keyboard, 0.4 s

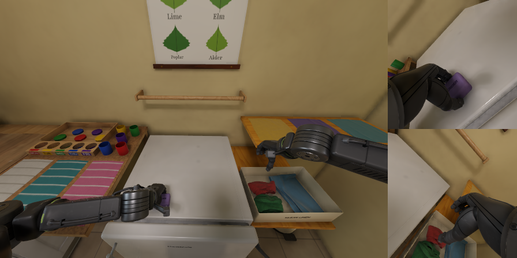R 261 371 334, 0 100 3, 0 -3 100, 62, tips 12 2 105, 18 76 105, 3 77 105, -10 77 102, -23 78 90. L -133 537 266, 0 100 -1, -9 0 -100, 45, tips 14 -15 104, 17 -74 107, 3 -69 106, -11 -69 102, -23 -71 92. Base. Head 0 34. Camera 663, 0 57 82, 100 0 0

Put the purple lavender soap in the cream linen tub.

L> a1 r4 x15 thumb 0 -2 0 index 0 1 0 middle 0 1 0 ring 0 1 0
